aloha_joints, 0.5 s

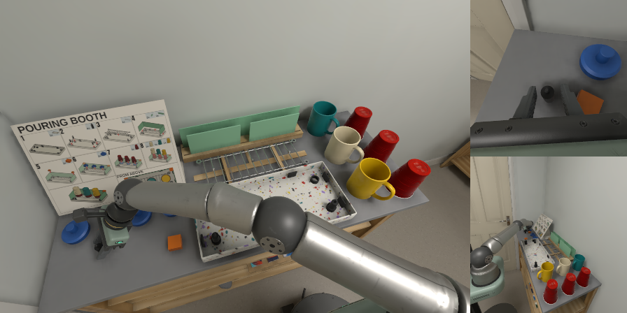R joints -46 73 16 39 27 48 108, 451 710 34, -18 65 -74, 97 26 0, 39. Torso joints 519. Base. Camera 162 392 682, 60 -16 -78, -28 -96 -1
[-0.809, 1.266, 0.278, 0.679, 0.464, 0.830, 1.892, 0.35, 0.519, 0.000, 0.000, 0.000]

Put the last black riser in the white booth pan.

[-0.810, 1.268, 0.277, 0.676, 0.464, 0.830, 1.892, 0.15, 0.519, 0.000, 0.000, 0.000]
